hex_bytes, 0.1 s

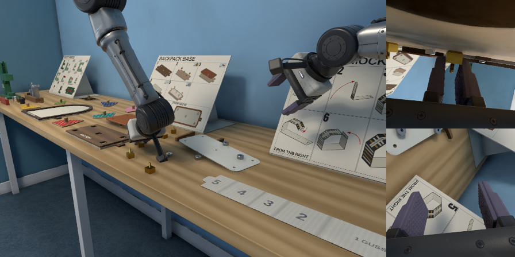R 216 101 637, -39 64 66, -33 -76 55, 70. L -162 244 763, -39 55 74, -88 0 -47, 17. Base. Camera 275, 0 27 96, 100 1 0

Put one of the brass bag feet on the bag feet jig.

80080080080080080041F7468137BD7EA7FD7EDE4E800800800
